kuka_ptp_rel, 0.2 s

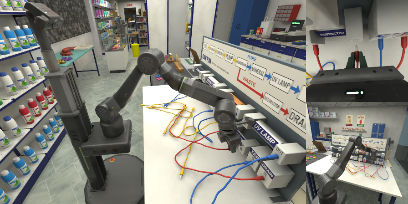R joints 25 51 56 10 55 -30, 679 -328 83, 34 0 -94, 0 -100 0, 12. Torso joints 387. Base. Camera 305 -789 635, 4 86 -51, 100 -7 -5

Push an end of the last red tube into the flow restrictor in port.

PTP_REL {A1 0.13, A2 -0.10, A3 0.48, A4 1.37, A5 -2.01, A6 -0.93}
GRIP(0.3)
